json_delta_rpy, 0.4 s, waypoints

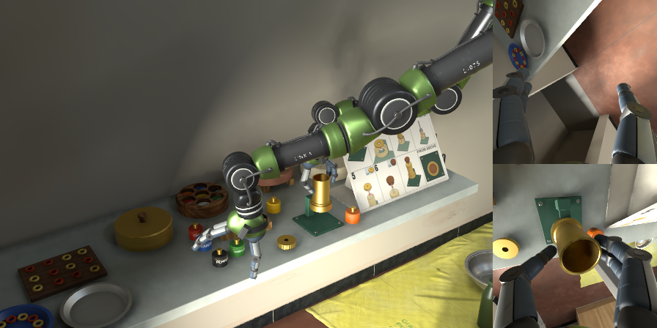R 577 -65 153, -18 -19 -97, -67 -70 26, 57, tips 0 -36 145, 12 36 147, -12 38 147. L 732 484 240, 48 0 -88, -88 0 -48, 126, tips 0 75 145, 12 -74 147, -12 -74 147. Base. Camera 394 1576 1061, 22 -86 -45, -97 -23 -4

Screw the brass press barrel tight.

{"right": {"position": {"x": -0.9, "y": 0.5, "z": 0.1}, "rotation": {"roll": 0.0, "pitch": 0.1, "yaw": 34.0}, "grip": 0.52, "thumb": {"thumb_x": 0.0, "thumb_y": -6.0, "thumb_z": 1.0}, "index": {"index_x": 0.0, "index_y": 5.0, "index_z": 0.0}, "middle": {"middle_x": 0.0, "middle_y": 2.6, "middle_z": -1.0}}, "left": {"position": {"x": 0.1, "y": -0.5, "z": 0.1}, "rotation": {"roll": 0.0, "pitch": -0.1, "yaw": 0.0}}, "base": {"forward": 0.0, "left": -0.2, "turn_left": 0.0}}
